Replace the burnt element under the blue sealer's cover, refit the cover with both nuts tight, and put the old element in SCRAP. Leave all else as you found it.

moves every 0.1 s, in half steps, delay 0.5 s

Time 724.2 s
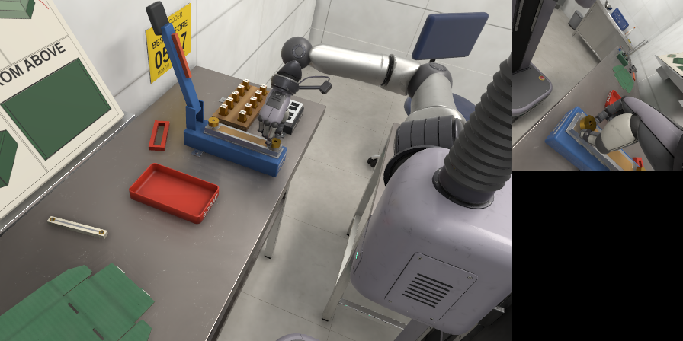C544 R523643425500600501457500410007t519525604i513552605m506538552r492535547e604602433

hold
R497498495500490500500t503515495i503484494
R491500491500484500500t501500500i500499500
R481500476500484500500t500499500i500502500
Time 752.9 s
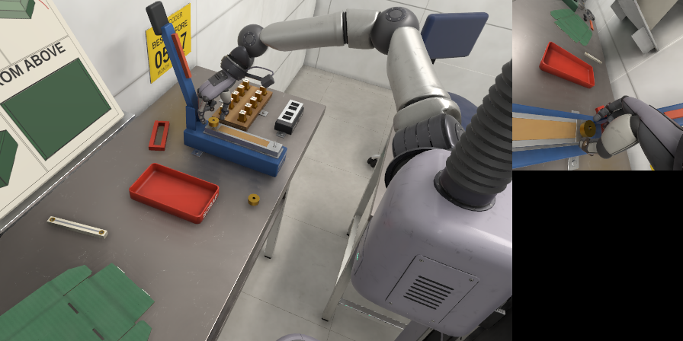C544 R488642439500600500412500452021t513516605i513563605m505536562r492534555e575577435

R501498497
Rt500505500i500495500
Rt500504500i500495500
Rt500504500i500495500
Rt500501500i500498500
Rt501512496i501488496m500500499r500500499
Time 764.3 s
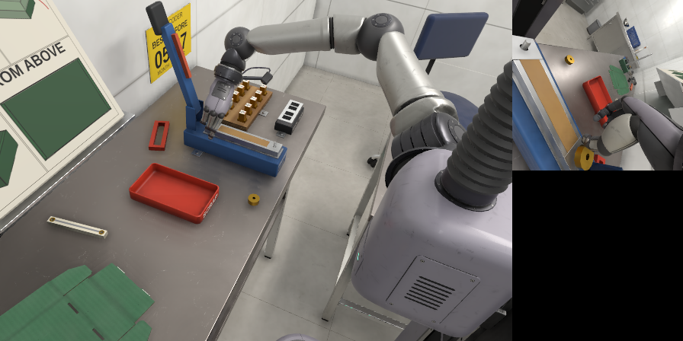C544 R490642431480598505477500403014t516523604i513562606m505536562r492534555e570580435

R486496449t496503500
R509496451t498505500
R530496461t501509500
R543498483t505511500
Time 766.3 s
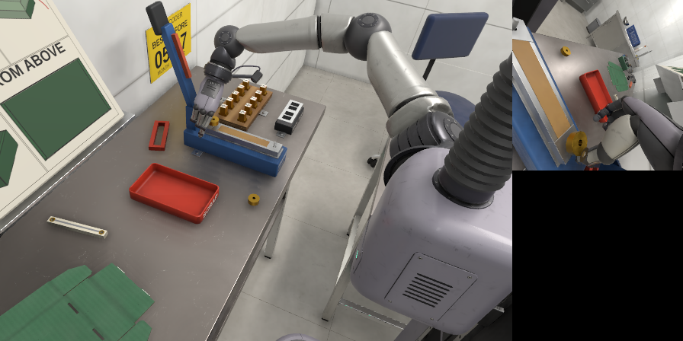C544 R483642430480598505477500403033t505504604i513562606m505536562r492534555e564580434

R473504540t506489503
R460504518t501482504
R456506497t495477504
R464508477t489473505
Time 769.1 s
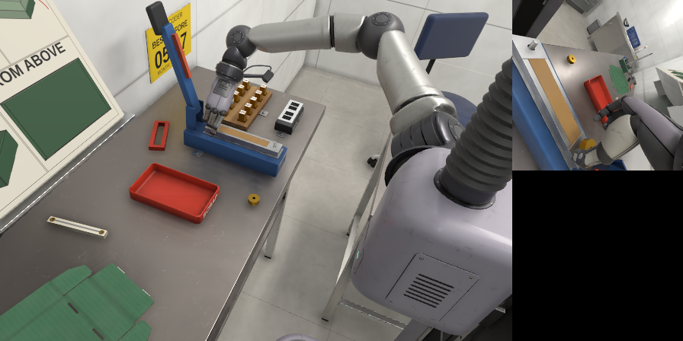C544 R490642433480598505476500403033t514503603i513562606m505536562r492534555e570579435

hold
hold
R492502493500496500500
R480504485500488500500
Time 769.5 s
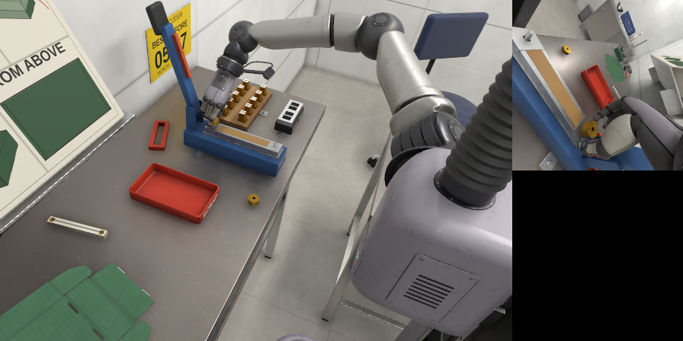C544 R488641438480598507465500406022t514514605i513562606m505536562r492534555e570580435

R470506475500480500500
R469504464500476500500
R478500455500480500500
R492498446t500503500e495500498
R511498450t501506500
R533498459t503507500
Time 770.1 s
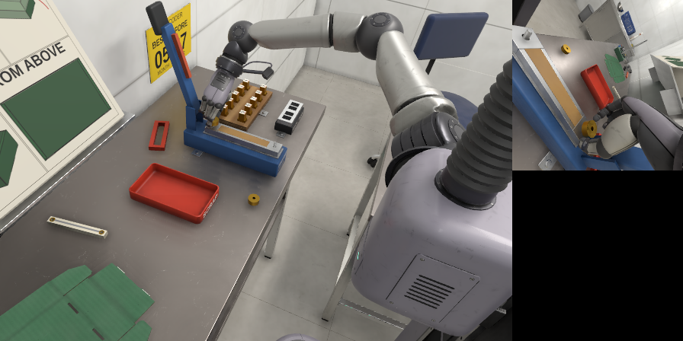C544 R487642438480598507467500406021t513515605i513562606m505536562r492534555e566580434

R544498485t506507500
R546500513t507504500
R533500535500500500500t507500500
R517500548t505497500
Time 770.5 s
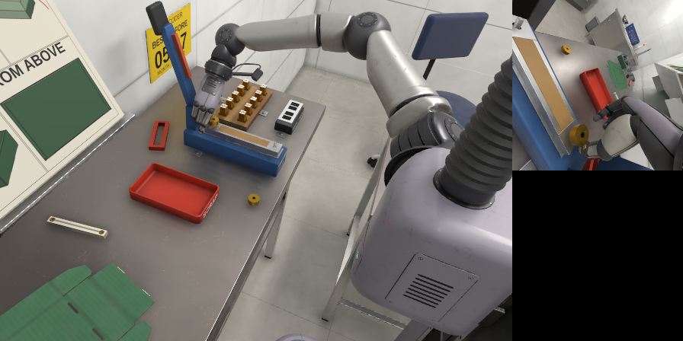C544 R483642432479598505477500403025t509511605i513562606m505536562r492534555e563579434

R493502546t503493501
R471502536t499490501
R460500513t496489502
R455498486t492490501
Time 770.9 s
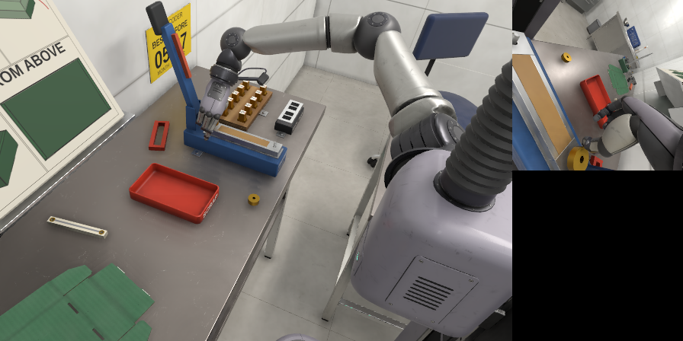C544 R488642429479598505477500403015t511522604i513562606m505536562r492534555e568579435

R466498463t490496500
R482498449t490502500
R507498450t493507500
R530498461t498511500
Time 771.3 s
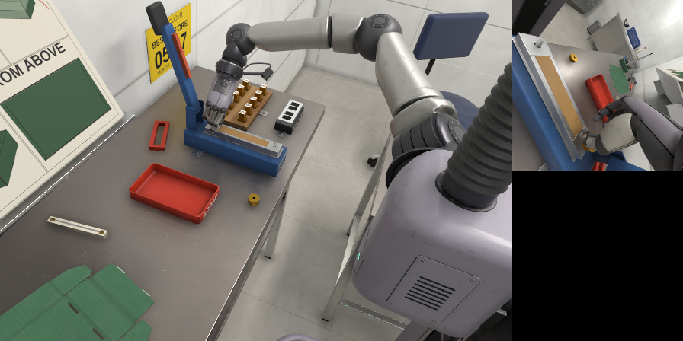C544 R488642436480598504477500403018t522519604i513562606m505536562r492534555e566580434

R544498485t503512500
R546498511t506509500
R533500535t506503500
R517502548t505499500
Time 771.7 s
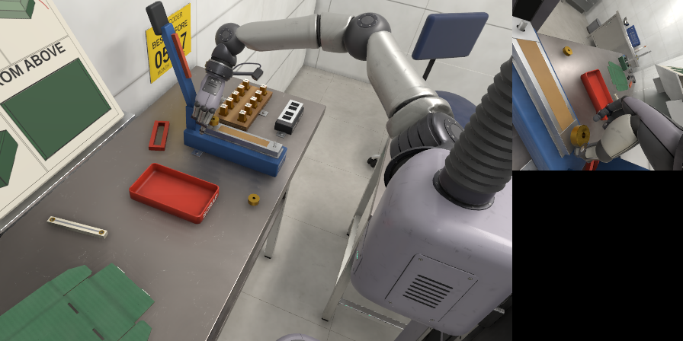C544 R483642433479598505477500403031t511505604i513562606m505536562r492534555e563580434

R492502546t503494501
R469502537t500489502
R455502513t496489502
R453500485t493492501
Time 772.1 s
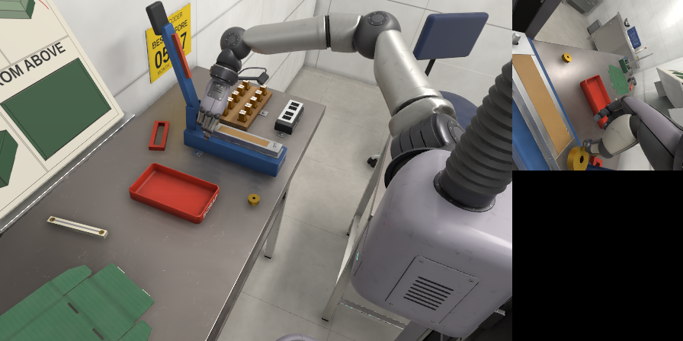C544 R488642429479598505478500402014t509522604i513562606m505536562r492534555e569579435

R467500460t493498500
R486496449t496502499
R512498452
R532498465t501504500
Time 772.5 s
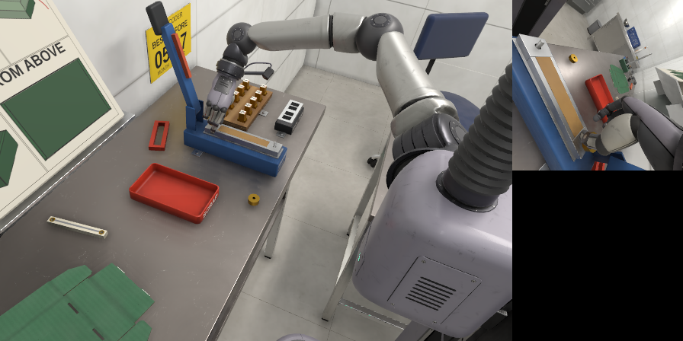C544 R488642436479598505477500403020t519517604i513562606m505536562r492534555e566580434

R543498488t503503500
R545500514t505501500
R533500535t505499500
R515500548t504495501
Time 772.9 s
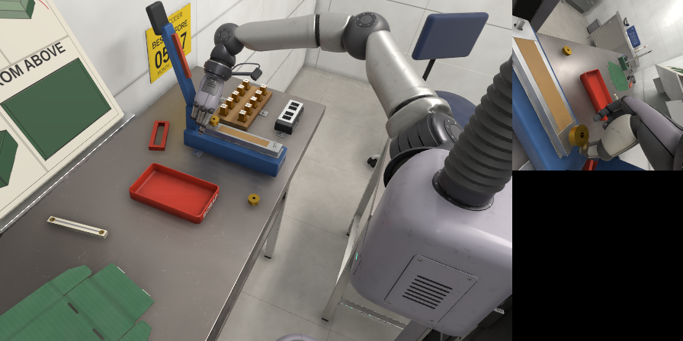C544 R483642432480598505478500403025t509511605i513562606m505536562r492534555e562579433

R492502546
R468502535t498492502
R456500510t496494501
R456498483t495498500
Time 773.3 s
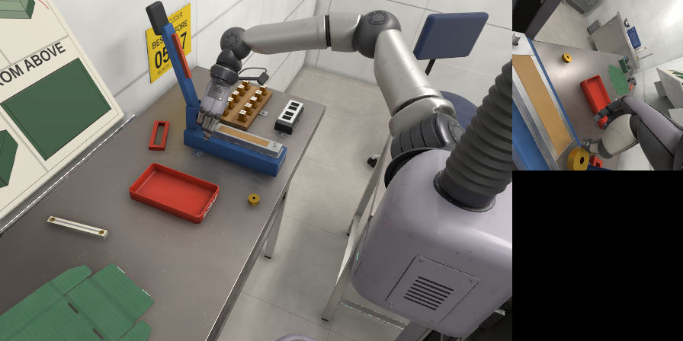C544 R489642429479598505478500402015t512521603i513562606m505536562r492534555e569579435

R471498463
R489498450t498503500e500496500
R510498453t500505500e521498506
R532498465t502506500e543502510
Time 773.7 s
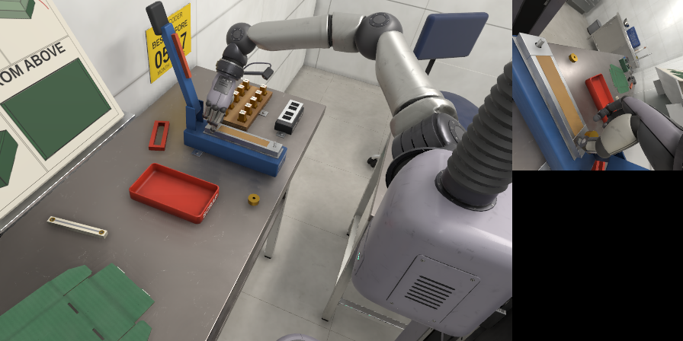C544 R488642436479598505477500403023t516513605i513562606m505536562r492534555e565580434

R543498488
R545498514t505503500
R531498536
R514500547t503498500
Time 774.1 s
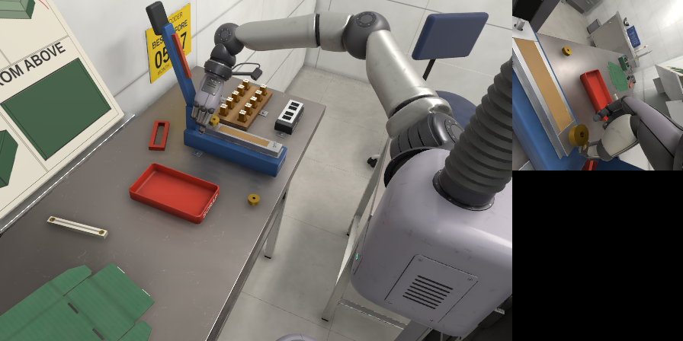C544 R483642431480598505478500403025t509511605i513562606m505536562r492534555e563579433

R498498550500512500500t500495500
R486496545500526500500t497494500
R484494532500530500500t495495500
hold
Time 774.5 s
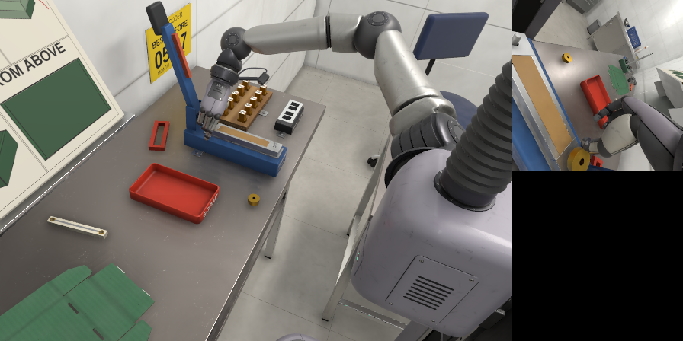C544 R489642429479598505478500403016t513520604i513562606m505536562r492534555e570580435

Rt498500500
hold
Rt500501500
hold
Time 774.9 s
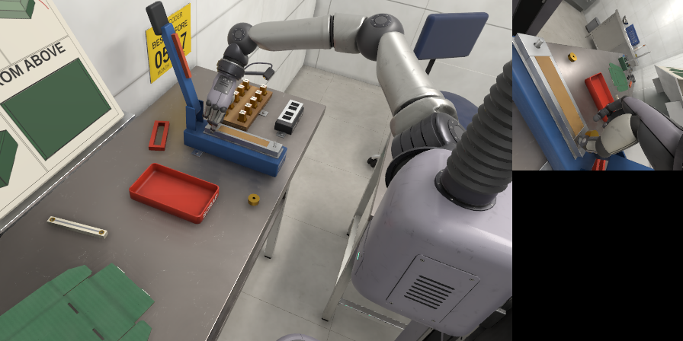C544 R489642436480598505473500404020t516516604i513562606m505536562r492534555e569580435

Rt500501500i499498500
R501498497500512500500t500505500i499495500
R498500496500526500500i500494500
R498500496500530500500t500504500i500494500
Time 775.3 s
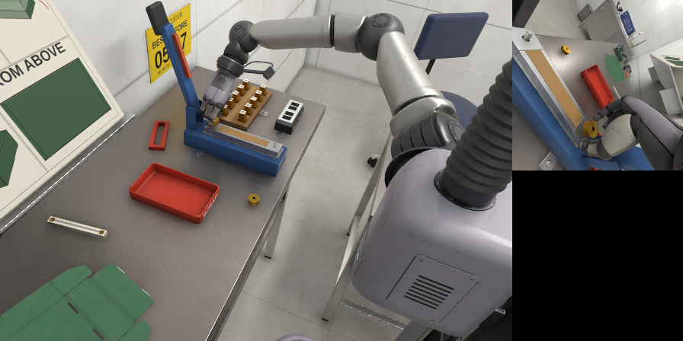C544 R488641438480598507464500407021t512516604i513562606m505536562r492534555e570580435

Rt500504500i500493500
Ri500493500
Rt500501500i500496499
R502500499500490500500t501508498i502491497m500500499r500500499
R502498499502474499500t501514496i502485494m500500497r500500497
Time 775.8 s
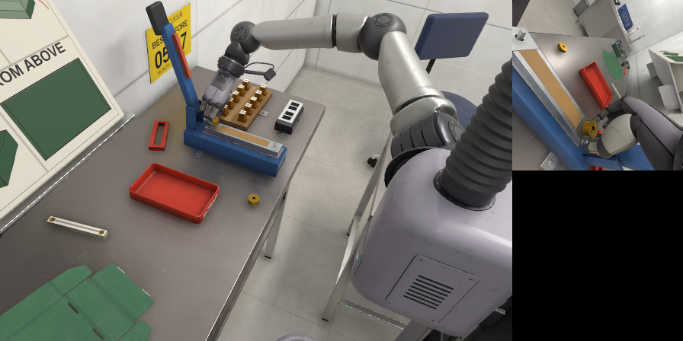C544 R488641438481598509455500410014t513520604i513557606m505536562r492534555e572580435

R502498499502460499500t501517495i503483494
R502494499500452500500i503482494m500500497
R502482499500460500500t501516496m500500497r500500498
R502464495r500500498
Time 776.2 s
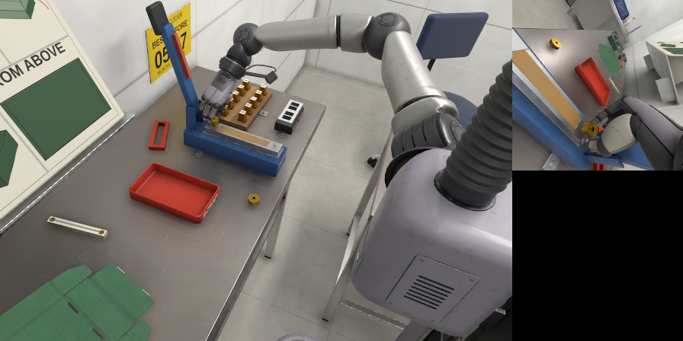C544 R488641438481598510452499412012t513521604i513554606m505536562r492534555e573579435

R507458470m500500497r500500498
R514460433
R522472396t501517495m500500497r500500498
R527484369
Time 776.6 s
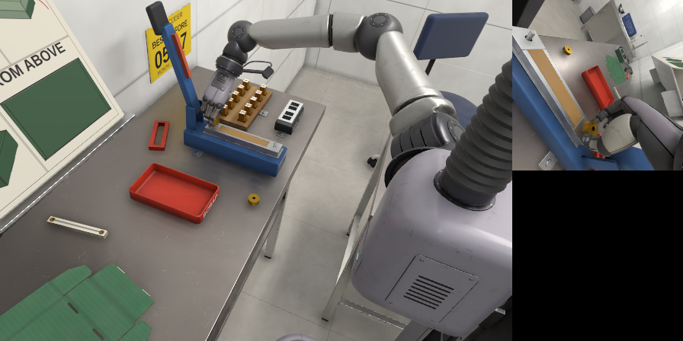C544 R488641438480598506470500405010t513522604i513554605m505536559r492534552e569580435

R530492356
R531496349m500501499r500501498
R531502349e527494500
R533508348
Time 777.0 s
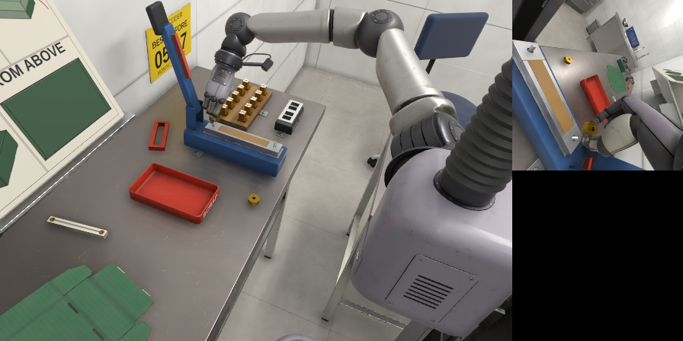C544 R489635431480598505477500403010t513522604i513553605m505536555r492534550e571577434

R530528356
R528552366r500501499
R522582391
R518604418
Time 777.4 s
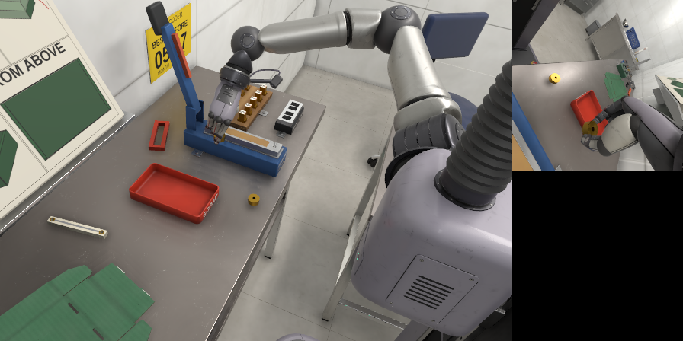C544 R494635409480598505477501403011t513522604i513553605m506537553r492535548e577575434

R513606449
R508594471
R505566487
hold
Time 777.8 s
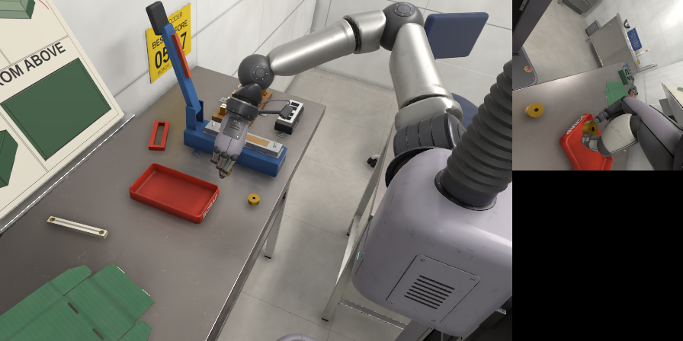C544 R498641388480598505477501403011t513522604i513553605m506537553r492536547e575573434

hold
hold
hold
hold
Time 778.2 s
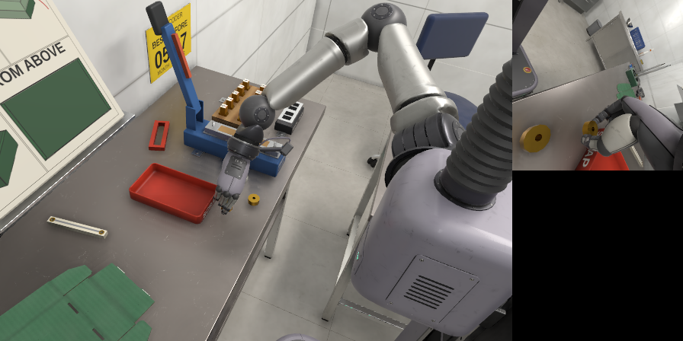C544 R500655382480598505477500403011t513522604i513553605m506537553r492536546e568574433

Rt501512497i502489497
Rt500503499i500497499
Rt500499500i500501500
Rt500497500i500502500
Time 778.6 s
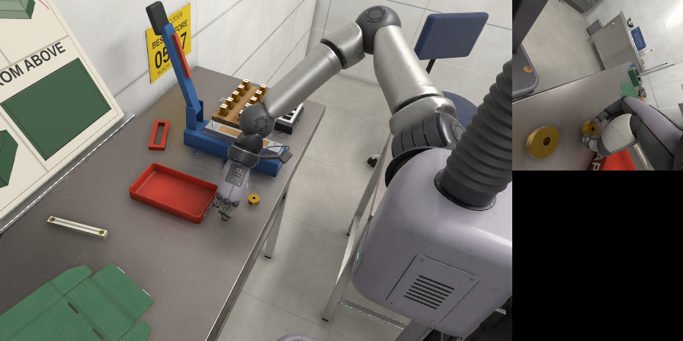C544 R500658381480598505477500403011t513522604i513553605m506537553r492536546e566576433

Rt500497500i500503500
Rt500495500i500506500m500500501r500500501
Rt500488500i500514500m500499505r500499504
Rt500487500i500515500m500499506r500498506
Rt500491500m500499506r500498506
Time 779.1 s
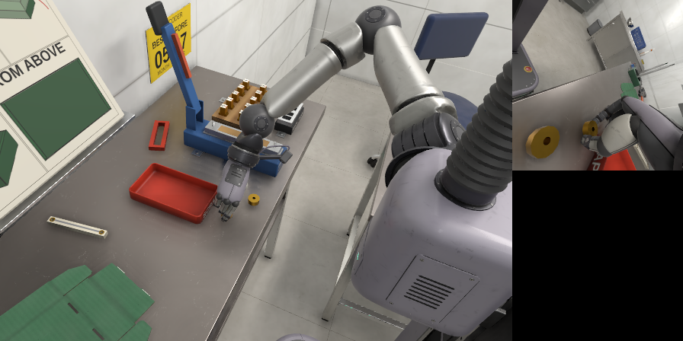C544 R500658382480598505477500403013t512520604i512555606m506537553r492536546e566576433

Rm500500504r500499505
Rm500500503
hold
Rr500500501
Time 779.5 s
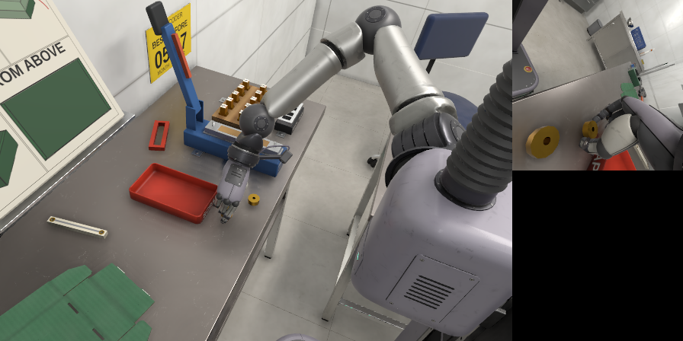C544 R500658382480598505477500403026t512512604i512565606m506537556r492535549e566576433

hold
R499492498
R499474498
R499450503
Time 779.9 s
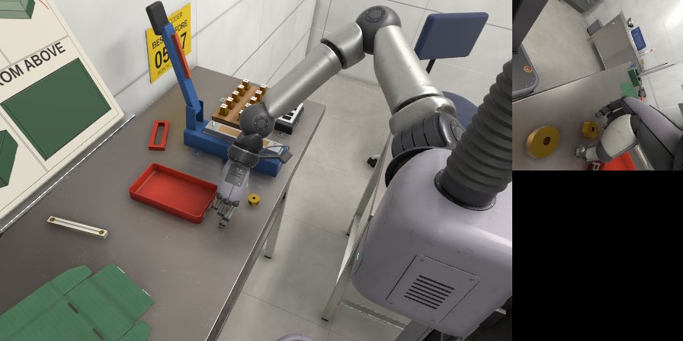C544 R500658382480598505477500403036t512505604i512573606m506536561r492534555e566576433

R500420509
R504402522
R508396547498502496500
R512404574498504492500
R513426600496508487500
R515450617495512485500e553528508
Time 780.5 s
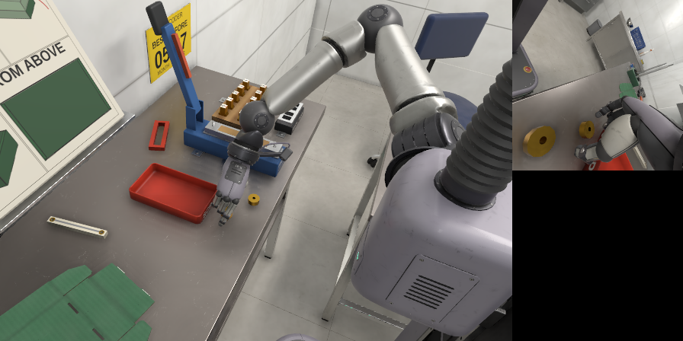C544 R500654382480598505477500403036t512505604i513573606m505536562r492534555e569574433

R516474628494514483500e539532508
R516488633496514482500e525526506
R517496634496514482500e511518504
R517500630496512482500e499510503
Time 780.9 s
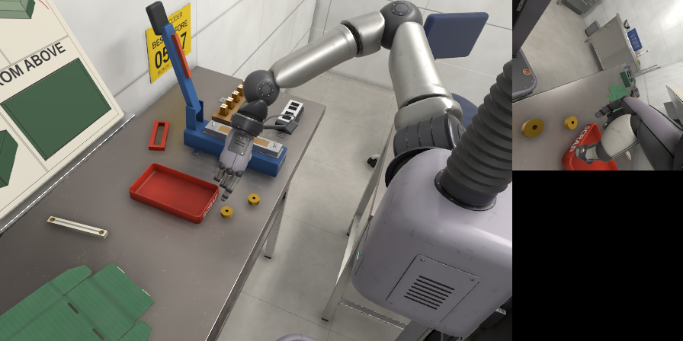C544 R501639390482598504476500403036t512505604i513573606m505536562r492534555e579574434

R515510617497512484500
R512520599498510487500
R507530565498506492500
R505532538
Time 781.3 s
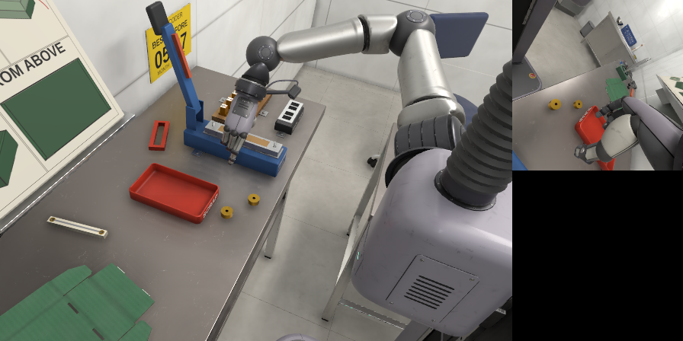C544 R503635407489599502470499405036t512505604i513573606m505536562r492534555e584577435

R503524514
hold
hold
hold
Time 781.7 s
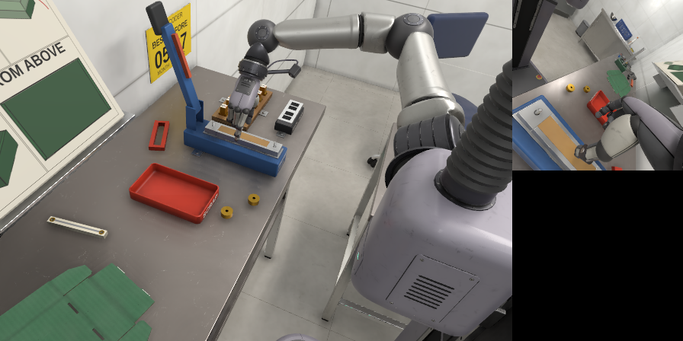C544 R506636426498600500464499407036t512505604i513573606m505536562r492534555e583579435

hold
Ri500501500
Rt500498500i501504500m499501506
Rt500492500i504509500m499507523
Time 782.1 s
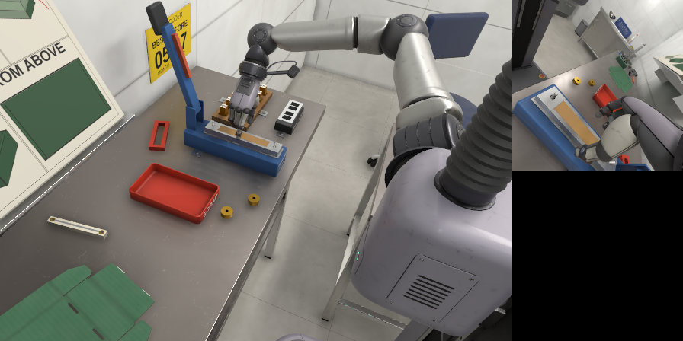C544 R507640431500600500463500407036t512505604i513573606m505536562r492534555e582580436

Rt500487500i505513499m499530539
Rt500487499i506512499m501543536
Ri502507499m501542519
Rt501496499i502503499m500527504
Rm500514500
hold
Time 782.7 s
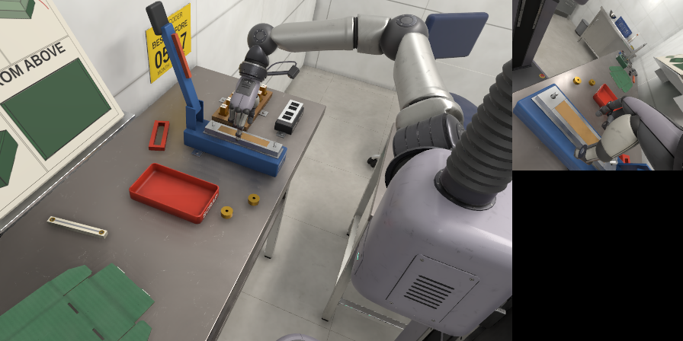C544 R507640431500600500462500407045t512501605i515579606m504538578r492534555e582580436

R499502498t500504501i501492501m500496500
R499514498m500496499
R499526498t500505501i500493501
R500534500t500506500i500495500m500496500
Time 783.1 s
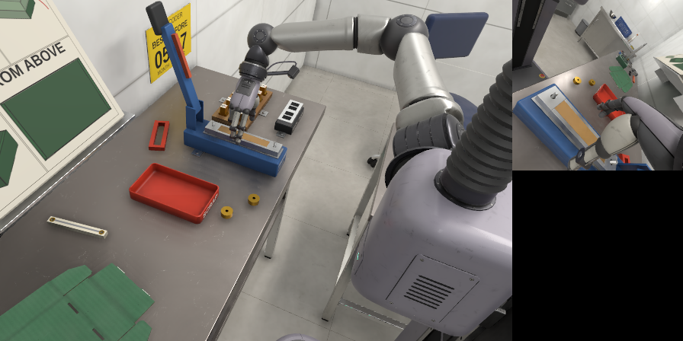C544 R507640431500600500462500407080t513490603i519589604m505585606r492534555e582580436

R500532500t500505500i500495500m500495500
Rt499505500i500495500m500495500
R501510497t499505500i500495500m500495500
Rt500505500i500495500m500495500
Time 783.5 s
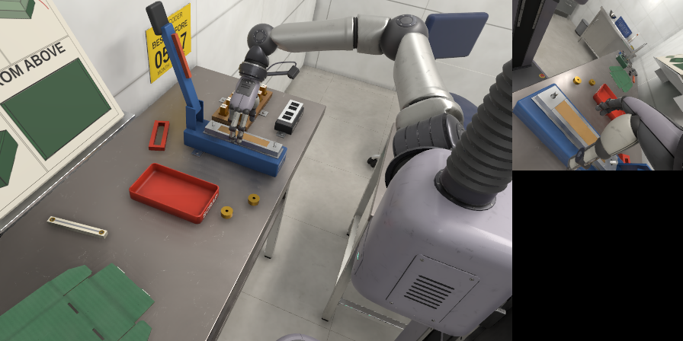C544 R506641431500600500462500407078t513493604i520582605m505584605r492534555e582580436

R501500497t500505500i500495500m500495500
Rt500505500i500495500m500495500
Rt500505500i500495500m500495500
Rt500505500i500495500m500495500
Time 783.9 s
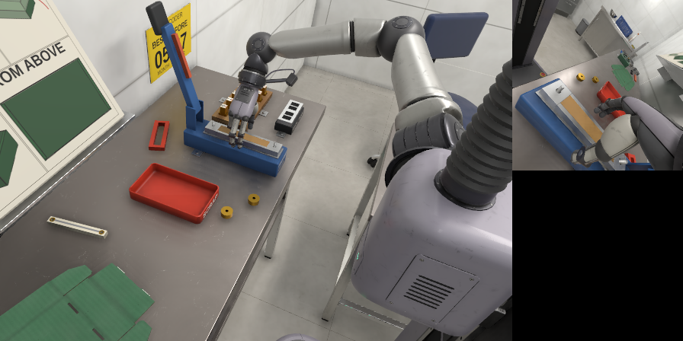C544 R506646431500600500462500407066t513499604i520576605m505580605r492534555e581581436

Rt500505500i500495500m500495500
Rt500504500i500495500m500495500
Rt500504500i500495500m500495500
Rt500504500i500495500m500495500
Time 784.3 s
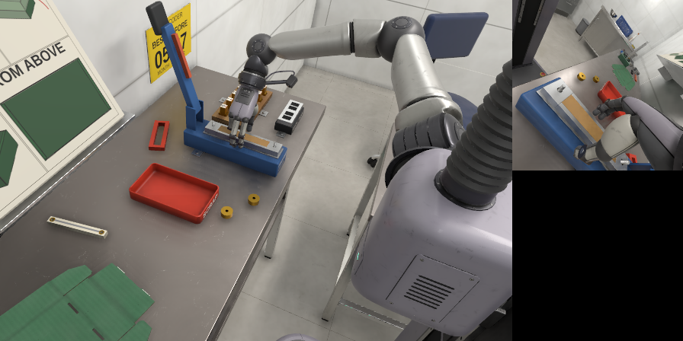C544 R507646431500600500462500407055t513505604i520570605m505574605r492534555e581581436

Rt500504500i500495500m500495500
Rt500504500i500495500m500495500
Rt500504500i500500499m500495500
Rt500505500m500495500
